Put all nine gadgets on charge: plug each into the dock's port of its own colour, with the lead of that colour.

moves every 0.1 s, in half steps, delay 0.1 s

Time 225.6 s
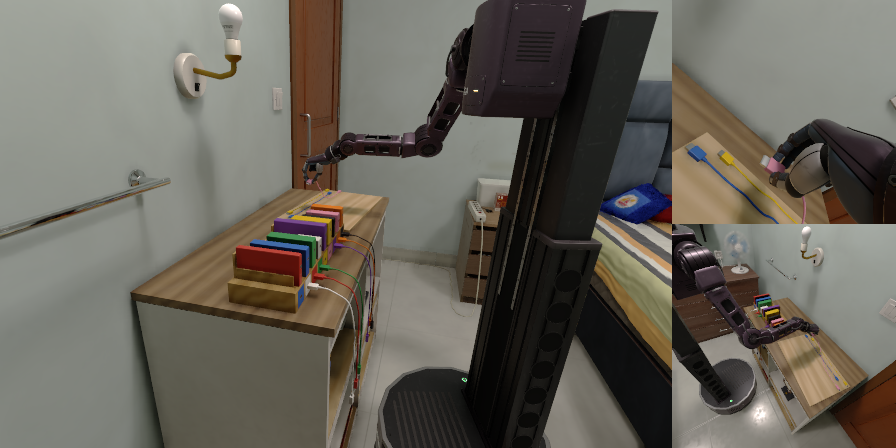C520 R480570574467592522413462531011t512527604i520550605m505551605r491535547l482535543e581535546

R524392545535500540500
R524396549533498540500
R525396553533498540500
R527398557533500536500
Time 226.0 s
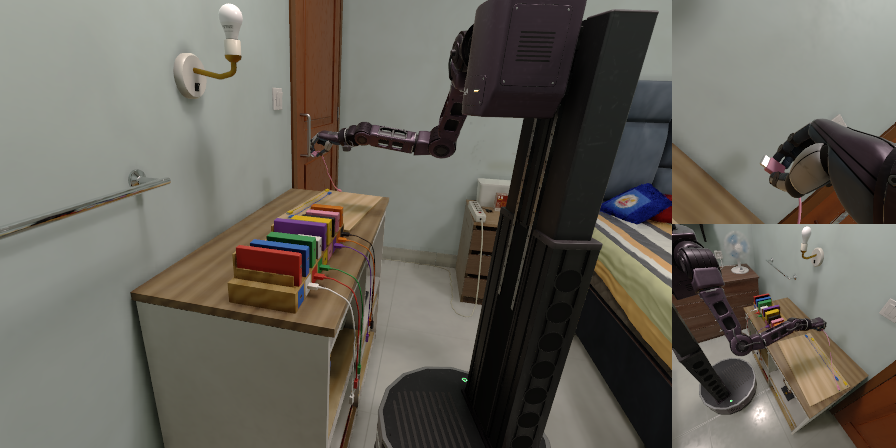C520 R484549583445574539426435519011t512527604i520550605m505551605r491535547l482535543e589535546

R530398561530502535500
R536402560524504531500
R545404559520506528500
R559412553511510523500
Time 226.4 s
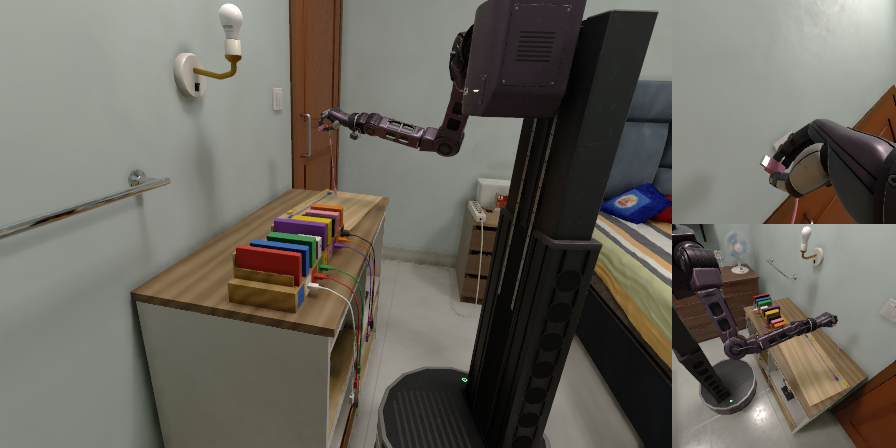C520 R491527597431550553444417505011t512527604i520550605m505551605r491535547l482535543e594534547

R572426546502514520500
R583448534494516513500
R592470525485520506500
R599484518476524501500
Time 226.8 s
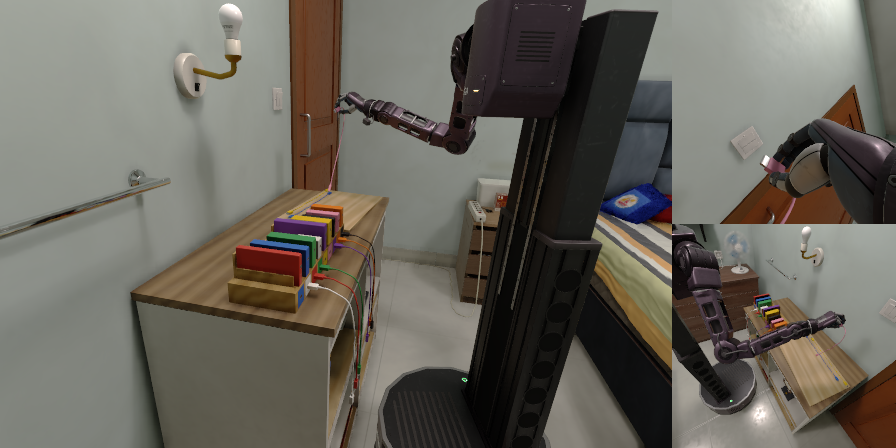C520 R507513607432542559455411511011t512527604i520550605m505551605r491535547l482535543e603532548

R605494515467528496500
R606496513461528493500
R606496513459528491500t503520492i498487495r500501499
R608498513459528491500
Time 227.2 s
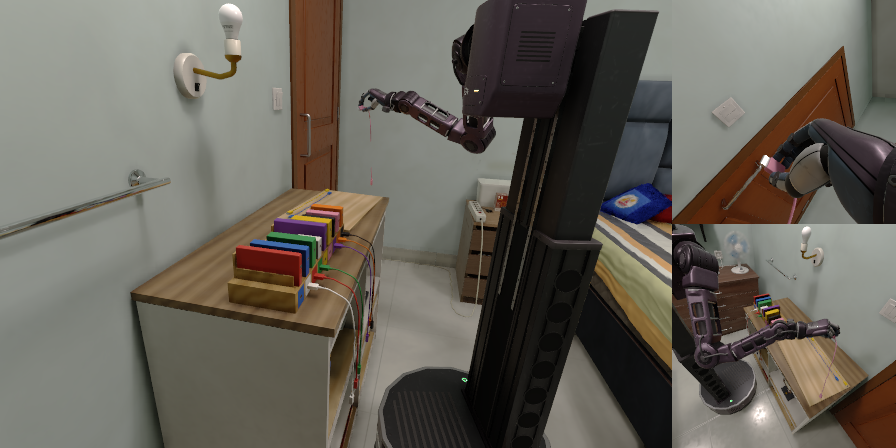C520 R531512610445559559458420541011t512527604i520550605m505551605r491535547l482535543e616530543

R610498513459530491500
R606498513457530491500e557454503
R602500512456528489500
R592502511458528489500
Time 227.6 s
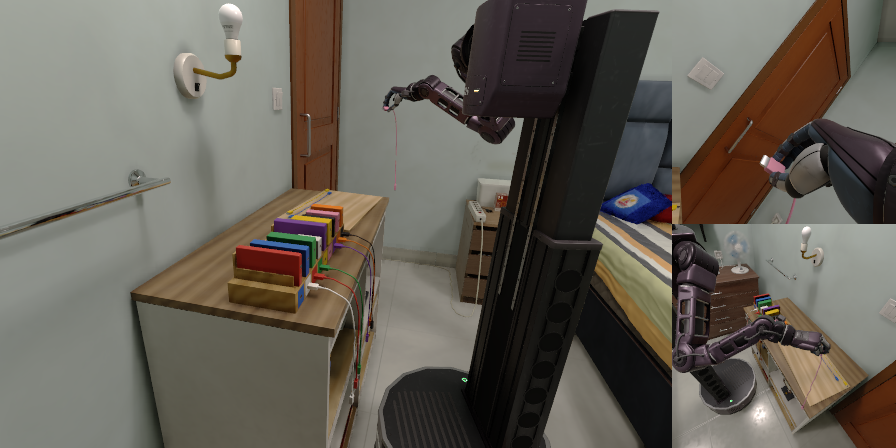C520 R555512613461579547465440572011t512527604i520549605m505551605r491536547l482535543e630523543

R584510510459528491500
R574532509459528491500
R563558504463528492500
R546588496467528494500
